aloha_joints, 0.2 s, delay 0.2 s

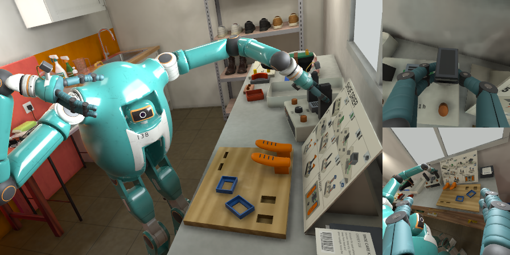R joints 37 67 48 137 -63 85 -53, 294 -226 444, 53 76 -37, 68 -65 -34, 126, tips 0 -75 146, 12 74 147, -12 74 147. L joints 78 79 -69 87 -126 69 -15, 622 501 167, 51 43 -74, 64 -77 -1, 24, tips 0 21 144, 12 -20 146, -12 -20 146. Torso joints 469. Base. Camera 1030 -527 644, -69 57 -44, 70 69 -20
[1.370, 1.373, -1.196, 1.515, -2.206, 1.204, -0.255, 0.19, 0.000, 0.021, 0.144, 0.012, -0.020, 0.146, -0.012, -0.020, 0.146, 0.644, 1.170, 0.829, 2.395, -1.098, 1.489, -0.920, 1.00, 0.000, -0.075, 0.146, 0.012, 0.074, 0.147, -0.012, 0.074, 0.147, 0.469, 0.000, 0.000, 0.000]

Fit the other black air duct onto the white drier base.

[1.349, 1.361, -1.206, 1.501, -2.210, 1.180, -0.249, 0.07, 0.000, -0.004, 0.132, 0.012, 0.002, 0.138, -0.012, 0.002, 0.138, 0.654, 1.180, 0.825, 2.392, -1.097, 1.482, -0.917, 1.00, 0.000, -0.075, 0.146, 0.012, 0.074, 0.147, -0.012, 0.074, 0.147, 0.468, 0.000, 0.000, 0.000]
